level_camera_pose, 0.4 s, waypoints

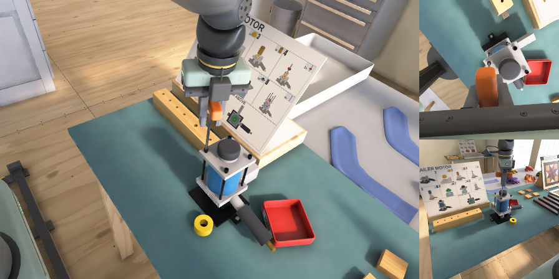R 37 381 435, 0 100 0, 98 0 20, 19. Camera 1474, 7 71 70, 100 -9 0
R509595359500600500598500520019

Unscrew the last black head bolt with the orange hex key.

R510596359500600500539500592000
